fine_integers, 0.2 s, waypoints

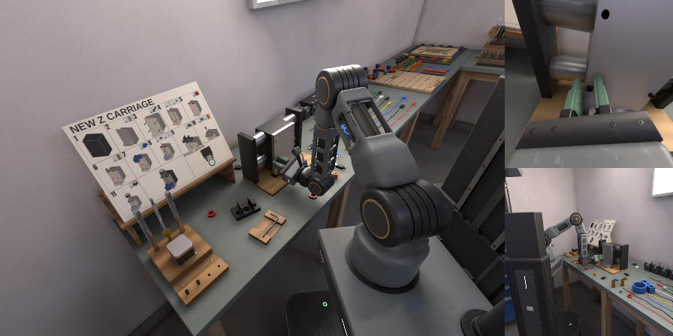R 237 -444 84, 66 -75 0, -71 -63 33, 18. Base. Camera 337 301 637, 0 -80 -61, -100 6 -8
23736,-44412,8362,17365,-4490,14887,1808,0,0,0

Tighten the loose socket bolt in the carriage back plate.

23733,-44418,8349,16937,-464,11656,2366,-5,1,-5
